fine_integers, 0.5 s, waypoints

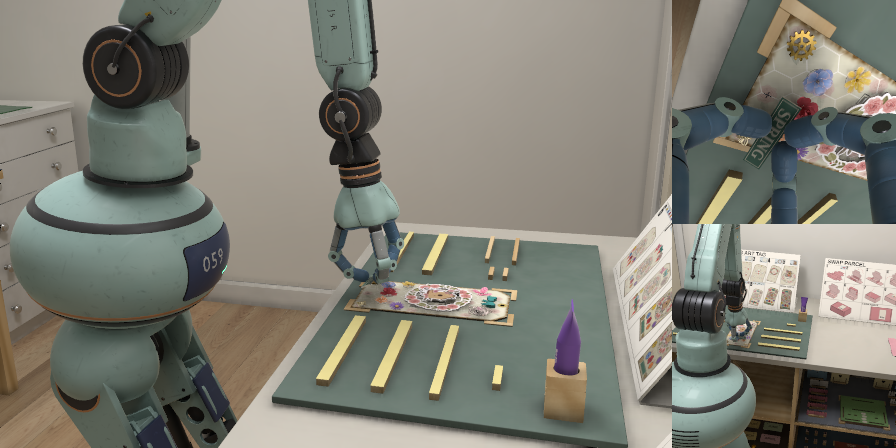R 347 4 39, 14 0 -99, 99 0 14, 11, tips 0 -18 133, 6 6 132, -12 7 131. Base. Camera 588 -985 446, -28 91 -30, 96 29 -2
34737,358,3914,21435,21539,1507,1119,0,-1790,13341,591,597,13171,-1239,749,13129,0,0,0

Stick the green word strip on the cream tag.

33709,1609,3027,21448,21551,1478,0,0,-1532,13178,559,325,13085,-1263,741,13162,-10,14,1
